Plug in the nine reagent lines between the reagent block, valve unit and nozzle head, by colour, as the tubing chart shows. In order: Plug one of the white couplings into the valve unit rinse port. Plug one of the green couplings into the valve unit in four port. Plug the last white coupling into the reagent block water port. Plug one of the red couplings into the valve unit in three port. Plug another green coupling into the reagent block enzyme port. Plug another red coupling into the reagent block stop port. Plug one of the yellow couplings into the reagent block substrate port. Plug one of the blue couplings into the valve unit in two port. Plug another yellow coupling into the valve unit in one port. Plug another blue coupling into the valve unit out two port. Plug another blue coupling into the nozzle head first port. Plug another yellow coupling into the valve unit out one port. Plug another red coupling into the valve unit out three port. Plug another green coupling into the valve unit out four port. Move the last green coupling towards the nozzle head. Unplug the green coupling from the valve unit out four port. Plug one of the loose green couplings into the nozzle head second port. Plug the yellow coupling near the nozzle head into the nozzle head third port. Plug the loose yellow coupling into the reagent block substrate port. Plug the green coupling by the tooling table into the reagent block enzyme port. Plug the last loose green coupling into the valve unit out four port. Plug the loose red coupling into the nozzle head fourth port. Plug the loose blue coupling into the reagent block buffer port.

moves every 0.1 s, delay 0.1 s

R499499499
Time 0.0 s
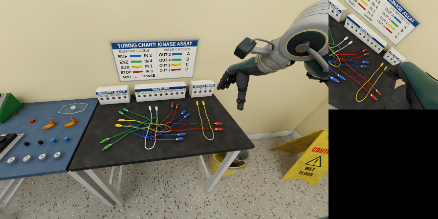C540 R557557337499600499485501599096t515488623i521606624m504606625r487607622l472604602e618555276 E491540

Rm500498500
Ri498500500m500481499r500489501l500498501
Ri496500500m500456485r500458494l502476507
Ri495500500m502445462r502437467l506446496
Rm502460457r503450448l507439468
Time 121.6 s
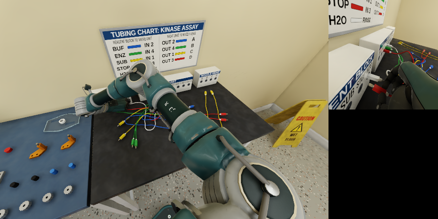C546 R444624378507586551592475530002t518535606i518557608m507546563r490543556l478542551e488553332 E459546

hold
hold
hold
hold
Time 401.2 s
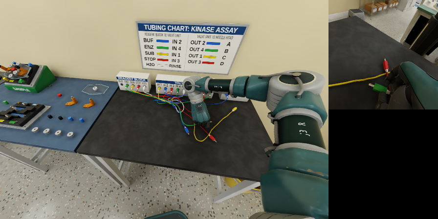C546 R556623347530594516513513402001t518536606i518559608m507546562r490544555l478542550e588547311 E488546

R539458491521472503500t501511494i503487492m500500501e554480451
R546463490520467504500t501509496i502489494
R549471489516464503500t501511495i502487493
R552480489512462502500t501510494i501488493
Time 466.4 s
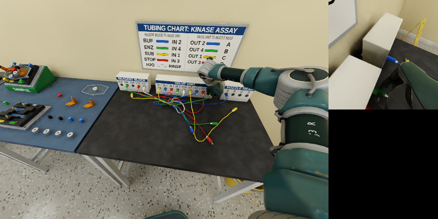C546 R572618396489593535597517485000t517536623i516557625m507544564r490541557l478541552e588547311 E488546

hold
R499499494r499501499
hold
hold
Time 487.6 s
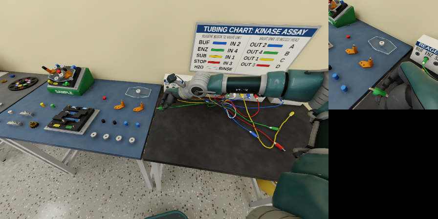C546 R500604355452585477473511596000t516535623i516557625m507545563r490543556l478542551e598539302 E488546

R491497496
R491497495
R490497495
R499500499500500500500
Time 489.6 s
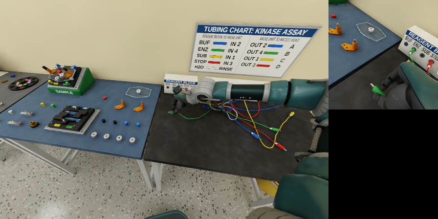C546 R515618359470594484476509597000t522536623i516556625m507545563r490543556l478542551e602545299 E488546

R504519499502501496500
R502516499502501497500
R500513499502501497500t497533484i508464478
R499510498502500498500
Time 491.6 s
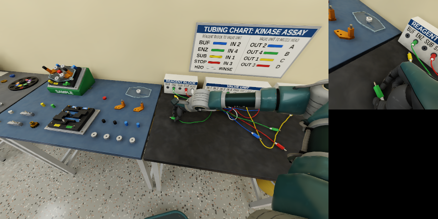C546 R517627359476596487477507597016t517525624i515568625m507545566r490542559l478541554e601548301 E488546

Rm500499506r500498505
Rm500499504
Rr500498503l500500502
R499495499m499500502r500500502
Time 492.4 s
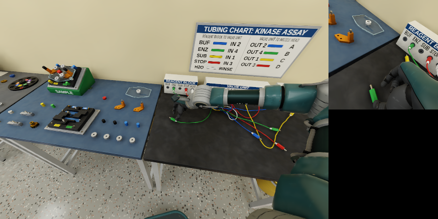C546 R517619359475596488477507597018t515524625i515570625m506543574r490540566l479539560e602545300 E488546

R499466499e504487493
R499471499e502490495
R499478499
R499487499
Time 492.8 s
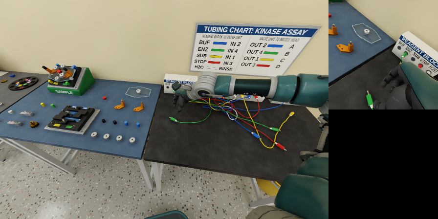C546 R517607359475596488477507597017t515524625i515570625m506543574r490540566l479539560e603540297 E488546

R499495499
hold
hold
R512498500503504499500
R526497501506508497500
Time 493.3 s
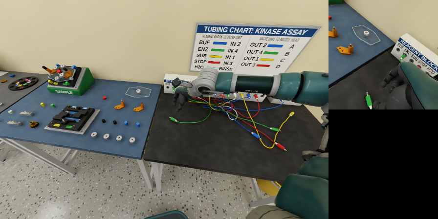C546 R517606359475596488478507597017t515524625i515570625m506543574r490540566l479539560e604540296 E488546

R538496501508511496500
R543496502509513495500
R546497502509515494500
R546497503509515493500
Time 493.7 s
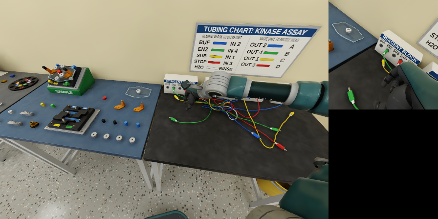C546 R534605361481598503495496600017t515524625i515570625m506543574r490540566l479539560e613545285 E488546

R546497504509515492500
R546498505509516491500
R546500508508517491500
R545503511507517491500
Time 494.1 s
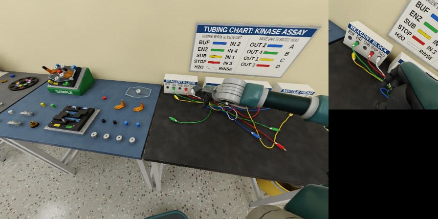C546 R555604364495598519517482597017t515524625i515570625m506543574r490540566l479539560e618550277 E488546

R544506514506518491500
R543507515505518490500
R543507515504519490500
R543507515504519490500
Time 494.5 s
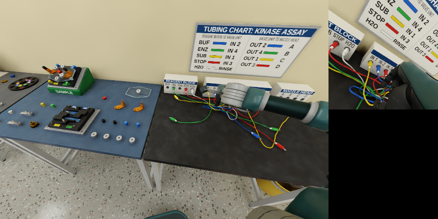C546 R575606370513596526538471588017t515524625i515570625m506543574r490540566l479539560e617551279 E488546

R542507514504518490500
R539506513503517490500e491496516
R532505511502515491500
R523503509502511493500
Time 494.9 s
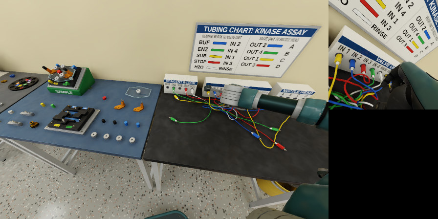C546 R594609376533591524555461574017t515524625i515570625m506543574r490540566l479539560e614550285 E488546

R512502503501506496500
R504499500
hold
R499499499500500500500
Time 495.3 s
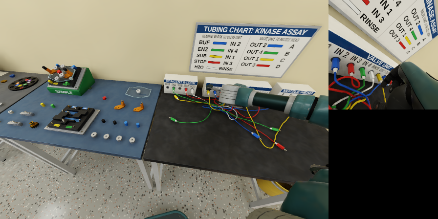C546 R599610378539589522558457569017t515524625i515570625m506543574r490540566l479539560e613550286 E488546

R498499498499502501500
R494499494497508503500
R490498489494516505500
R487497484491523507500
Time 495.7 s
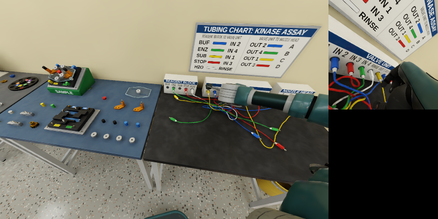C546 R598610376538591516565461565017t515524625i515570625m506543574r490540566l479539560e610549290 E488546

R484496481490527510500
R483496479491530512500
R483496479492531513500
R483497480492530514500
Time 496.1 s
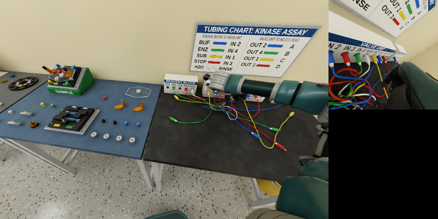C546 R591609368525597492591480537017t515524625i515570625m506543574r490540566l479539560e604547298 E488546

R483499480494530515500e490500511
R484503484495530516500e493500507
R486508488497529517500
R487513492498528518500
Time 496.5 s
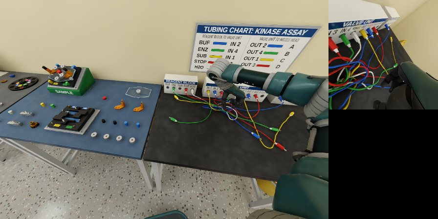C546 R583610360496598479600503496017t515524625i515570625m506543574r490540566l479539560e601547301 E488546

R488517493500528518500
R488517495502527518500
R488516495504525517500
R490513496504521514500
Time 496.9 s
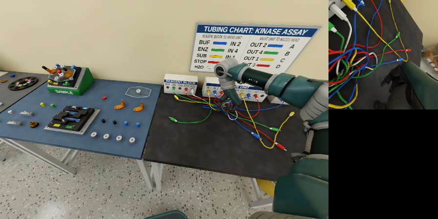C546 R577617359464592488586529458017t515524625i515570625m506543574r490540566l479539560e604552298 E488546

R493509496503515510500
R496504498502508505500
R498501499
hold
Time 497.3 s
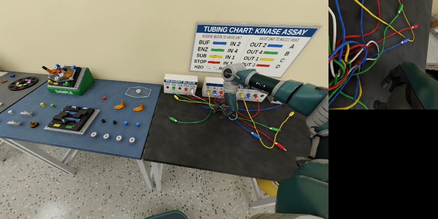C546 R574620358452588500573540444017t515524625i515570625m506543574r490540566l479539560e606554296 E488546

hold
R500493501500492497500t500503500i500497500
R501485503500485494500t500506500i500492500
R501479506500479491500i500495500
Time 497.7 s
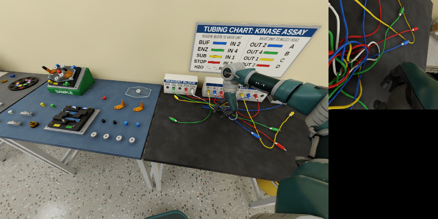C546 R574618359456589495580537452013t515527625i515567626m506543574r490540566l479539560e604553297 E488546

R501478506501476489500t500505500i500494500
R501478507503474488500t500505500i500495500
R502480507504473489500t500505500
R502484508505472491500t500508498i501492498m500500499r500500499l500500499e499489500
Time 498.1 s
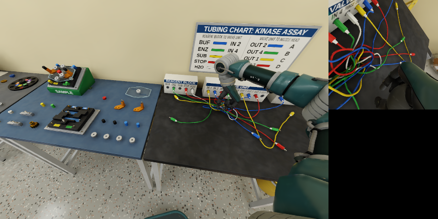C546 R576609362474595485596524487004t515533625i516560626m506543574r490540566l479539560e602549299 E488546

R501489509506470493500t500501500i500499500m500501500r500501500l500500499
R501493509507469494500r500501500l500501500
R502496509507469496500m500500501r500500501l500500501
R502496510508469497500t500499500
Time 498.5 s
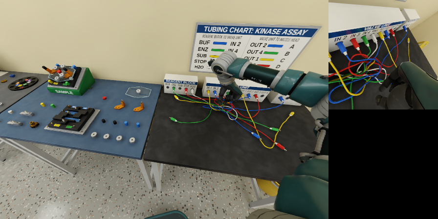C546 R578606367490598485593515532002t515534624i516559626m506544574r490541566l479539560e605546296 E488546

R502496510508469498500i500501500
R501496510508469499500
R501497510508469501500
R502500510508470502500
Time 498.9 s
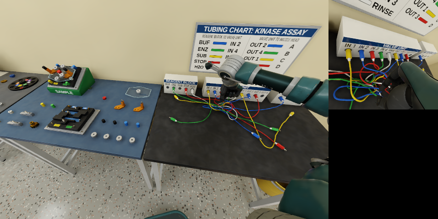C546 R579605372496600493569508572002t515534624i516559626m506544575r490540567l479539560e611549288 E488546

R502504510507471502500
R502509510505474502500
R502513510504477502500
R502516510504479503500
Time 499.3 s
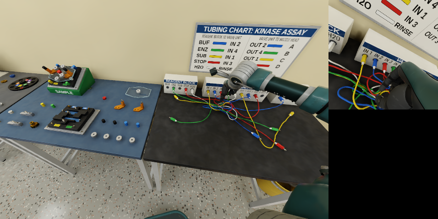C546 R580609377495600499536503593002t515534624i516559626m506544575r490540567l479539560e615552282 E488546

R501517510503480503500
R502516509502483502500
R501513507502486502500
R501508503501492502500
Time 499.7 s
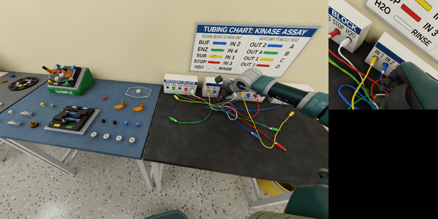C546 R580616381492600500510500599002t515534624i516559626m506544575r490540567l479539560e616554282 E488546

R500502500501497501500
R499499499
hold
hold
hold
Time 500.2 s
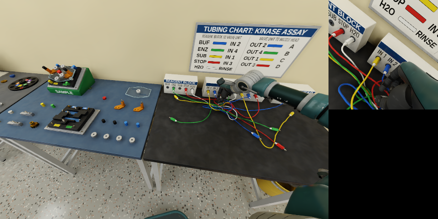C546 R581616382491600501507500600002t515534624i516559626m506544575r490540567l479539560e616554281 E488546

R500505501e497497504
R501510503
R500511502
R499510499
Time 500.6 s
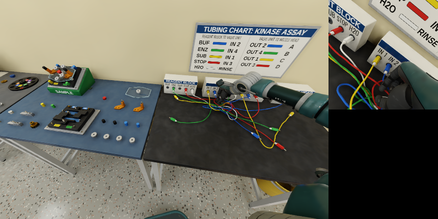C546 R581620383491600501508500600002t515534624i516559626m506544575r490540567l479539560e615554283 E488546

R498506496
R498504494
R498502495
hold
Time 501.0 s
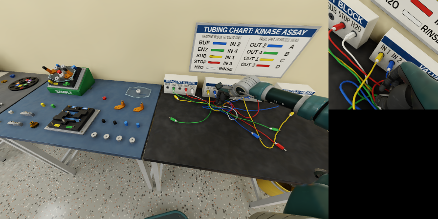C546 R581622382491600501508499600001t515535624i516559626m506544575r490540567l479539560e615554282 E488546

hold
R499500498
R499501498
R499502498
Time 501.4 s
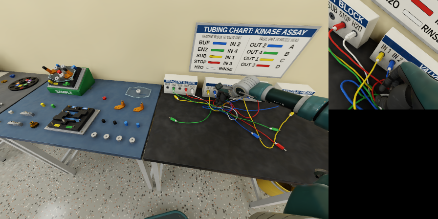C546 R581622382491600501508500600001t515535624i516559626m506544575r490540567l479539560e615554282 E488546

R499503499
R499504499
R500504499
R500504499
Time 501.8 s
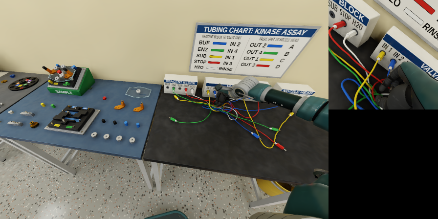C546 R581624382491600501508500600001t515535624i516559626m506544575r490540567l479539560e615555283 E488546

R499504498t499498501
R499504498r500500499
hold
R499498499
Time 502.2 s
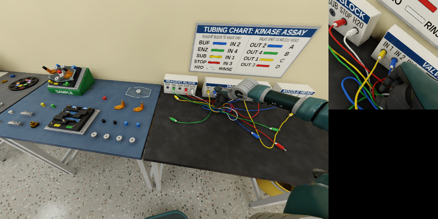C546 R581625382491600501508499600002t515535625i516559626m506543575r490540566l479539560e615555283 E488546

hold
hold
hold
hold
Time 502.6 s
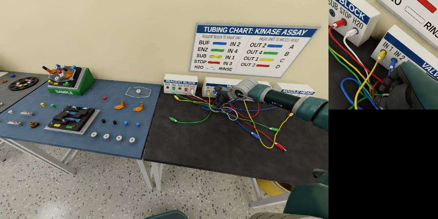C546 R581625382491600501508500600002t515534625i516559626m506544575r490540566l479539560e615555283 E488546

hold
R500502498m501500499
R500503497
hold
Rt500498500r500500501
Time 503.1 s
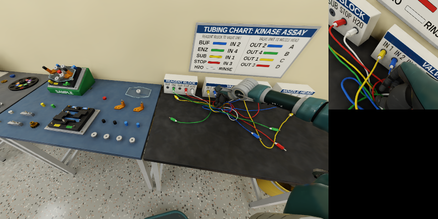C546 R581625382491600501507499600002t515535625i516559626m507544574r490540566l479539560e615555283 E488546

hold
R499501498m499500500
Rr500501500
hold
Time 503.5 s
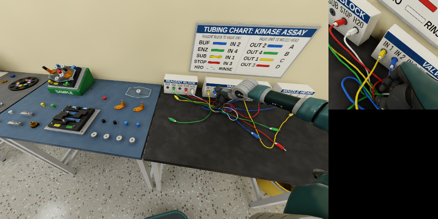C546 R581625381491600501507499600002t515535624i516559626m506544574r490540566l479539560e615555283 E488546

Rt500499500i500499500
Rt500504500i501495500
hold
Rt500504500i501494500r500499500
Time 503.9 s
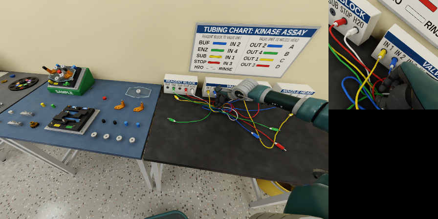C546 R581625381491600501508499600000t515536624i516557626m506544574r490541566l479539560e615555283 E488546

Rt500504500i500495499
Rt500504500i501494499
Rt500505500i501494499
Rt500506500
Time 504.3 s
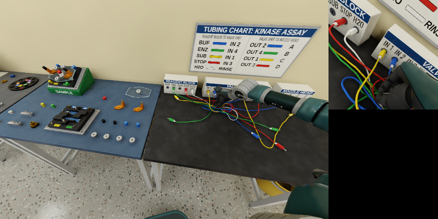C546 R581625381491600501508499600000t515539625i517554626m506544574r490540566l479539560e615555283 E488546

Rt500507499i500497499
Rt501513495i502487495r500500499l500500499
Rt503526487i505472487m500500497r500500497l501500497
Rt505538478i508461476
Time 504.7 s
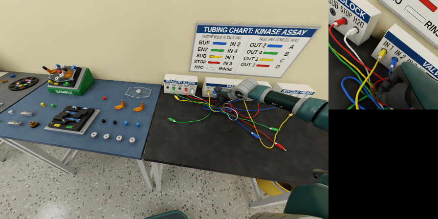C546 R581625381491600501508499600000t515541625i517553626m506544574r490540566l478539560e615555283 E488546

Rt505539477i508461475m500500497r500500497l501500497
Rt507536479i508465477m500500497r500500497l501500497
Rt511531482i506471480m500500497r500500497
Rt510523486i504483487m500500497r500500497l500500498
